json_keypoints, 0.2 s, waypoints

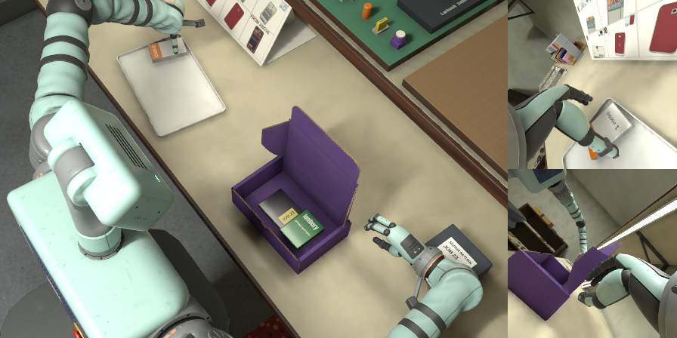R 503 -154 125, -7 71 -70, -7 69 72, 22, tips 13 22 104, 18 57 106, 4 56 106. L 486 618 55, 0 0 -100, -31 -95 0, 81, tips 13 10 103, 18 -88 105, 3 -90 105. Base. Camera -35 -471 1312, 31 42 -85, 81 -59 0
{"right": {"points": [511.6, -239.8, 208.2, 504.9, -168.6, 109.6, 502.0, -139.5, 139.7], "thumb": [12.8, 22.0, 104.4], "index": [17.5, 56.6, 105.5], "middle": [3.9, 56.5, 105.6]}, "left": {"points": [486.3, 618.2, 175.1, 470.6, 570.2, 55.1, 501.7, 665.9, 55.0], "thumb": [13.1, 10.2, 102.9], "index": [17.5, -87.9, 104.7], "middle": [3.2, -89.6, 105.2]}, "base": [0.0, 0.0, 0.000]}

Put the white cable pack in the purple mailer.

{"right": {"points": [511.8, -239.2, 208.3, 505.3, -168.7, 109.0, 502.6, -138.7, 139.9], "thumb": [13.1, 23.6, 104.3], "index": [17.4, 57.7, 105.6], "middle": [3.8, 56.4, 105.7]}, "left": {"points": [487.0, 618.4, 174.8, 470.8, 570.4, 55.0, 502.0, 666.0, 54.7], "thumb": [13.2, 4.8, 103.9], "index": [17.5, -85.6, 104.8], "middle": [3.2, -86.7, 105.2]}, "base": [-0.1, 0.4, 0.000]}
